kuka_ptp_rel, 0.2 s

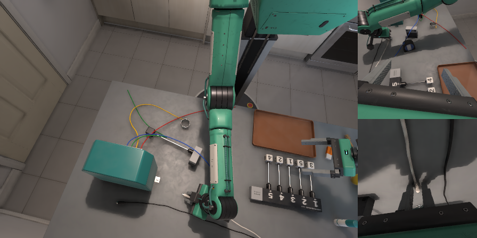R joints 34 -2 4 50 -31 -95 111, 637 -338 796, -20 -45 -87, 92 -38 -1, 18. L joints 27 24 -32 99 84 -83 101, 520 46 1008, -17 -79 -59, -90 37 -24, 110. Torso joints 798. Base. Camera 691 -404 1662, -42 3 -91, 0 100 3

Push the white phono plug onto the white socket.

R: PTP_REL {A1 -0.02, A2 0.00, A3 0.00, A4 0.05, A5 0.00, A6 -0.02, A7 -0.01}
R: GRIP(0.0)
